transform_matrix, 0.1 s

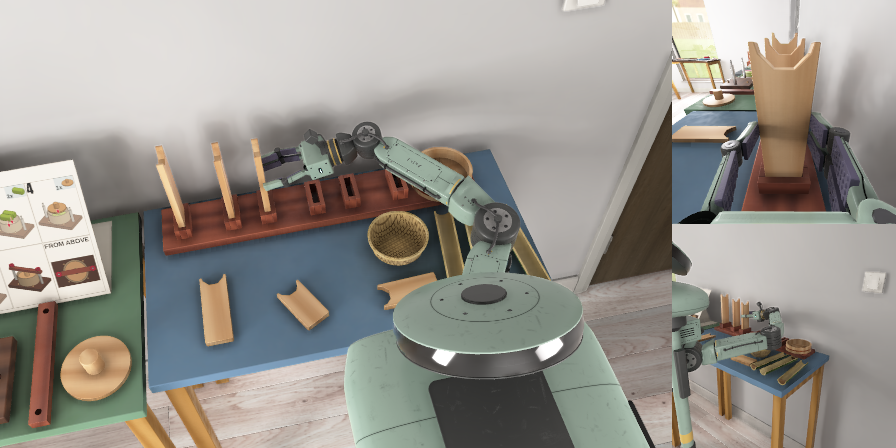R 820 249 156, 0 98 -21, 100 0 0, 61. Base. Camera -281 249 1341, 61 -8 -79, -19 -98 -5
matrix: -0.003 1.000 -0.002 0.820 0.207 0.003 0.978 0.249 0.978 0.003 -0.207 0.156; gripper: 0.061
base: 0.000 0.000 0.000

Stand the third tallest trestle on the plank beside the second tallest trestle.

matrix: -0.004 1.000 -0.003 0.820 0.207 0.003 0.978 0.249 0.978 0.003 -0.207 0.150; gripper: 0.051
